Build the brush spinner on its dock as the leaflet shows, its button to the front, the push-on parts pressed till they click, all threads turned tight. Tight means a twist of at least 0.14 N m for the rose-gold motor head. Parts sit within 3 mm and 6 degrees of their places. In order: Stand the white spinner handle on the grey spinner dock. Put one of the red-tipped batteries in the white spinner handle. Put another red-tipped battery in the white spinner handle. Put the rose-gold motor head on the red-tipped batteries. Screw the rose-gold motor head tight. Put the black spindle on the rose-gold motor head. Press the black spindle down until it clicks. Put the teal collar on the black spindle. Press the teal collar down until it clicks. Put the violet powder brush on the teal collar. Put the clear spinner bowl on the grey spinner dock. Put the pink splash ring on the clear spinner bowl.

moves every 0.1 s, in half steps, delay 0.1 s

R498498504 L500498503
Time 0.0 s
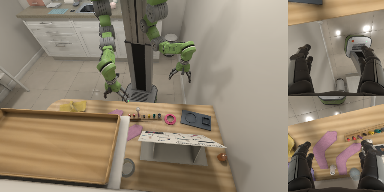C554 R448672372500600500597500475126t518426647i518574647m482574647r482426647e434625447 L561682420500600500403500525126t518574647i518426647m482426647r482574647e522647481

R490496507498504501500 L498504504
R478492514496508501500 L499514506504500502500
R453484527490516503500 L498532511506500505500
R427478543485528503500 L497548517510500507500
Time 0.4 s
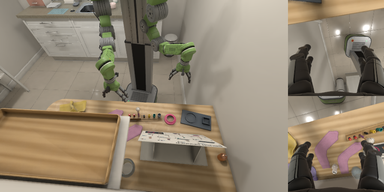C554 R445671373499600498596500472126t518426647i518574647m482574647r482426647e433626448 L561684420499600502403498525126t518574647i518426647m482426647r482574647e522647480

R405470559482536506500 L496562525513498508500e500516500
R390464570480542507500 L493568532515498511500e501514502
R386460575479544508500 L490570537517496513500e500516503
R385460576479544508500 L488568541517496513500e500516503
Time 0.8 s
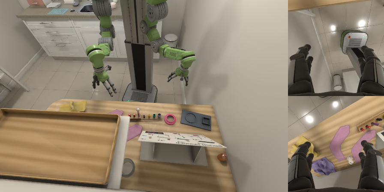C554 R425665385493598484585497447126t518426647i518574647m482574647r482426647e425634463 L560698426491599512403488523126t518574647i518426647m482426647r482574647e523650480

R386458575480544510500 L484562543517498513500
R387458577483544510500 L482558547517496513500
R389456578485544511500 L479556550517496513500
R387456579485544511500 L479554552517496513500
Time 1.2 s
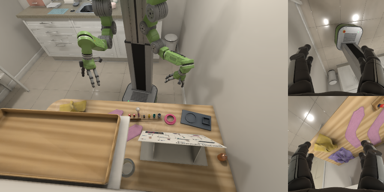C554 R401656400481594473565492425126t518426647i518574647m482574647r482426647e419639479 L557711435481595524404476518126t518574647i518426647m482426647r482574647e522653481

R389456578485544511500 L477552554517496513500
R390456580487544512500 L475550555517496513500
R391454581487544512500 L473548559518496514500
R394454582487544512500 L475546560518496514500
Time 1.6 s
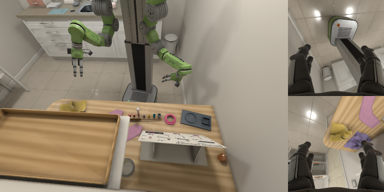C554 R377647416466589471540486409126t518426647i518574647m482574647r482426647e415641489 L551722447471589535407465511126t518574647i518426647m482426647r482574647e521656484

R394454582487544512500 L473542559515496514500
R393454585487544512500 L472540560515496514500
R396454585488544511500 L470538561517496513500
R396454585488544514500 L471538563517496513500
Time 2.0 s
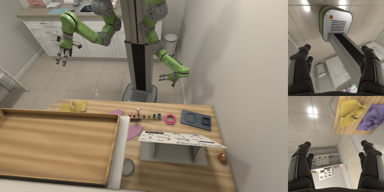C554 R355637433451583474512478403126t518426647i518574647m482574647r482426647e412641494 L545731459460581544411454504126t518574647i518426647m482426647r482574647e520658486

R397454587488544514500 L470536564517498513500
R398454588488544514500 L468534565517498513500
R398452588485544513500 L467532563517496513500
R400452590486542515500 L468530565517496513500
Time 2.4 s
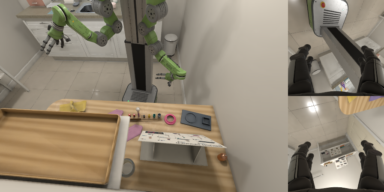C554 R333627451438577484485468406126t518426647i518574647m482574647r482426647e405641494 L538738473452570552416446495126t518574647i518426647m482426647r482574647e518660488

R401450592486542515500e448492500 L468528565517498513500
R402452590486542515500e448486503 L468528565517498513500e497508502
R409454586486540515500 L469526562517498513500e500506500
R419458579488536514500 L473524554514498512500
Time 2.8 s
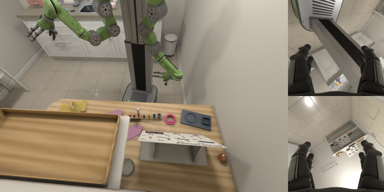C554 R312617469428569496462456419126t518426647i518574647m482574647r482426647e394639494 L531744487444558559422439486126t518574647i518426647m482426647r482574647e517663489

R437466563491528511500 L479518542511498509500
R459476542493518507500 L487510529506500505500
R478486524496510505500 L493506515504500502500
R493492510498504504500
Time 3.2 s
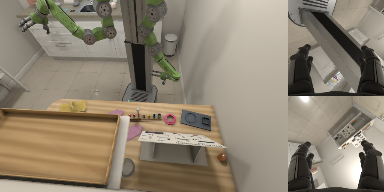C554 R300611481424565505452449429126t518426647i518574647m482574647r482426647e384636495 L526747495440551562426435481126t518574647i518426647m482426647r482574647e517664489

L501500502500500500500
R503498500
hold
B502501501
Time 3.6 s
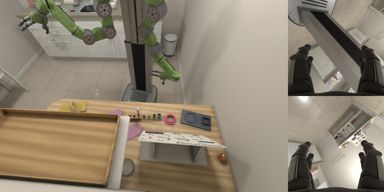C554 R300611481423564505452448430126t518426647i518574647m482574647r482426647e383637495 L526747495440550562426435480126t518574647i518426647m482426647r482574647e516664489

B509504505
B518508511
B527512517
B535515522
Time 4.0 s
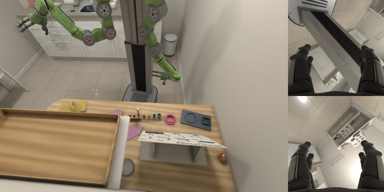C554 R301611474423564503453447429126t518426647i518574647m482574647r482426647e384637490 L527747492438551560426435479126t518574647i518426647m482426647r482574647e518664486

B542518526
B549522530
B553524533
B557526536
